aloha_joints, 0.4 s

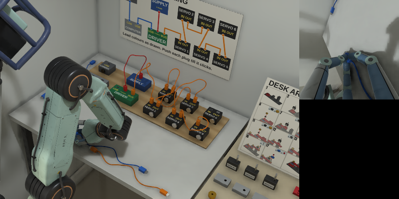R joints 10 -2 143 65 64 28, 269 153 10, -1 81 -59, 0 -59 -81, 9, tips 0 -12 146, 13 -1 144, -13 -1 144. Torso joints 55. Base. Camera -564 -673 1152, 66 40 -64, 56 -83 5
[0.181, -0.032, 2.492, 1.140, 1.118, 0.493, 0.06, 0.000, -0.012, 0.146, 0.013, -0.001, 0.144, -0.013, -0.001, 0.144, 0.055, 0.000, 0.000, 0.000]

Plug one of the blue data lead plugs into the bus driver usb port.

[0.173, -0.026, 2.495, 1.142, 1.103, 0.490, 0.18, 0.000, -0.020, 0.144, -0.018, -0.009, 0.121, 0.018, -0.009, 0.121, 0.055, 0.000, 0.000, 0.000]
